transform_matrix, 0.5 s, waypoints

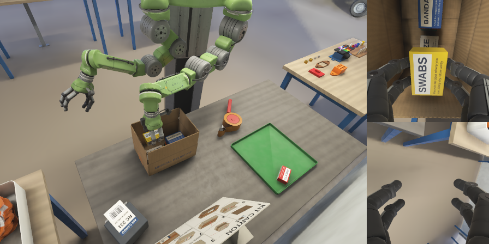R 307 -599 200, 33 -47 -82, 47 -67 57, 86, tips 19 -51 147, 18 51 147, -18 51 146, -18 -51 147. L 489 -239 164, 0 0 -100, 93 37 0, 50, tips 18 33 146, 18 -33 146, -18 -33 146, -18 33 146. Base. Camera 1086 -235 910, -66 15 -73, 14 99 7
right matrix: 0.818 0.473 0.328 0.307 0.575 -0.668 -0.472 -0.599 -0.004 0.575 -0.818 0.200; gripper: 0.086; thumb: 0.019 -0.051 0.147; index: 0.018 0.051 0.147; middle: -0.018 0.051 0.146; ring: -0.018 -0.051 0.147
left matrix: -0.370 0.929 -0.004 0.489 0.929 0.370 0.001 -0.239 0.002 -0.003 -1.000 0.164; gripper: 0.050; thumb: 0.018 0.033 0.146; index: 0.018 -0.033 0.146; middle: -0.018 -0.033 0.146; ring: -0.018 0.033 0.146
base: 0.000 0.000 0.000

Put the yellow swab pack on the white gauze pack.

right matrix: 0.818 0.473 0.328 0.307 0.575 -0.667 -0.473 -0.599 -0.005 0.576 -0.818 0.199; gripper: 0.085; ring: -0.018 -0.051 0.146
left matrix: -0.370 0.929 -0.001 0.490 0.929 0.370 -0.003 -0.238 -0.003 -0.002 -1.000 0.064; gripper: 0.035; thumb: 0.018 0.025 0.145; index: 0.018 -0.023 0.144; middle: -0.018 -0.023 0.144; ring: -0.018 0.022 0.144
